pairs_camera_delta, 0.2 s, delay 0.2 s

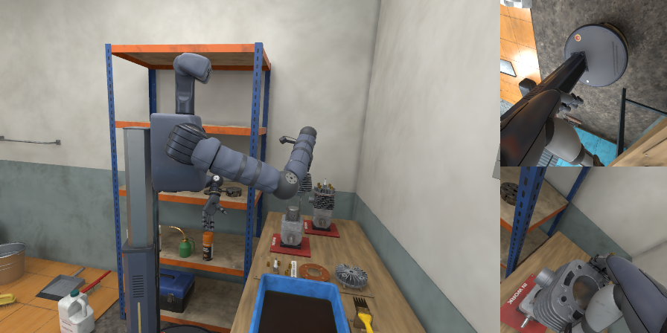R 229 45 1133, -4 98 17, 14 -16 98, 96, tips 19 -10 123, 21 114 119, 4 112 124, -13 112 119, -28 105 102. L -155 268 1182, 40 56 -72, 64 -74 -22, 96, tips 15 12 123, 21 -106 124, 4 -106 125, -13 -107 122, -28 -104 102. Base. Camera 602, 5 -98 -18

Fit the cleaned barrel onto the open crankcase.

R: position x=-14 y=+7 z=+22 rotation rx=+0.3 ry=+0.1 rz=-0.2 grip=-2 thumb thumb_x=-2 thumb_y=+44 thumb_z=+0 index index_x=+0 index_y=-26 index_z=+6 middle middle_x=+1 middle_y=-19 middle_z=+2 ring ring_x=+1 ring_y=-7 ring_z=+2 little little_x=+0 little_y=+0 little_z=+0 | L: position x=-2 y=-1 z=-1 rotation rx=+0.0 ry=+0.0 rz=-0.1 | base forward=+0 left=+0 turn_left=+0.0
